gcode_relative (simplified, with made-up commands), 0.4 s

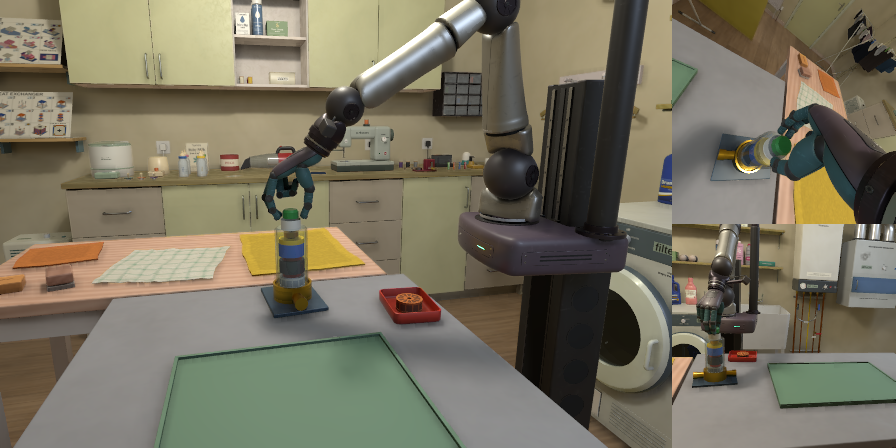R 558 70 1014, -2 -1 -100, 99 -15 -2, 38, tips 15 20 124, 24 73 125, 6 73 125, -10 40 66, -21 39 59. Base. Camera 549 941 1187, -9 -97 -22, -100 10 0

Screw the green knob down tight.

G91 G1 X0.5 Y-0.4 Z0.3 A0.1 B-0.1 C24.6 S38.4
